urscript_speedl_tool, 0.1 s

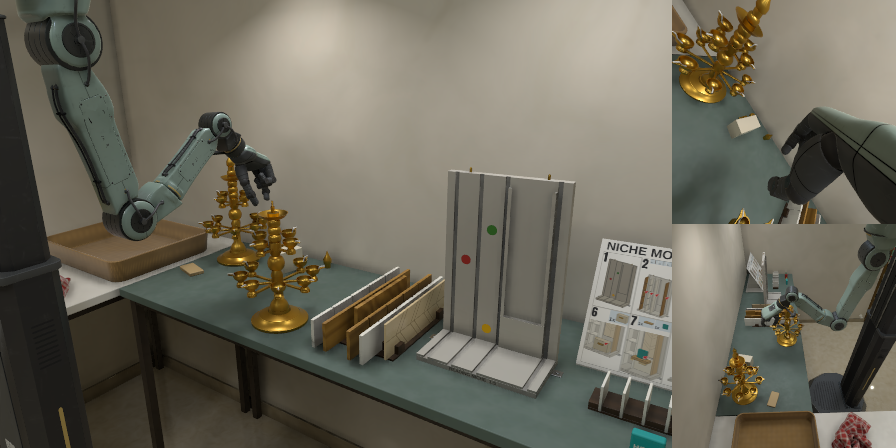R -237 377 1546, 26 96 -12, 40 0 91, 26, tips 19 25 149, 20 87 150, 8 52 90, -14 49 80. Base. Camera 1484, -1 29 96, 100 3 0

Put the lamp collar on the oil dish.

speedl(in_tool([0.000, 0.000, 0.000, 0.00, 0.00, 0.00]), a=5)
rq_move(198)
set_thumb([0.000, 0.000, 0.000])
set_index([0.000, 0.000, 0.000])
set_middle([0.000, 0.000, 0.000])
set_ring([0.000, 0.000, 0.000])
set_base([0.250, 0.000, 0.00])
